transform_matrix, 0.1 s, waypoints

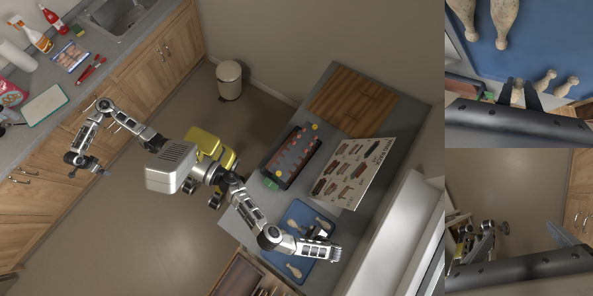R 308 -458 178, 0 0 -100, 0 -100 0, 110. L 71 644 72, -15 -49 -86, 98 -17 -7, 24. Base. Camera 174 359 1281, -24 -23 -94, -48 87 -9
right matrix: 1.000 0.000 0.001 0.308 0.000 -1.000 -0.002 -0.458 0.001 0.002 -1.000 0.178; gripper: 0.110
left matrix: 0.117 0.982 -0.146 0.071 0.856 -0.174 -0.486 0.644 -0.503 -0.068 -0.862 0.072; gripper: 0.024
base: 0.000 0.000 0.000

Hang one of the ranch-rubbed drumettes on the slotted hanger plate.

right matrix: 1.000 0.000 0.001 0.308 0.000 -1.000 -0.001 -0.458 0.001 0.001 -1.000 0.179
left matrix: -0.390 0.811 -0.436 -0.044 0.918 0.308 -0.248 0.595 -0.066 -0.497 -0.865 0.111; gripper: 0.000
base: -0.001 0.000 0.000
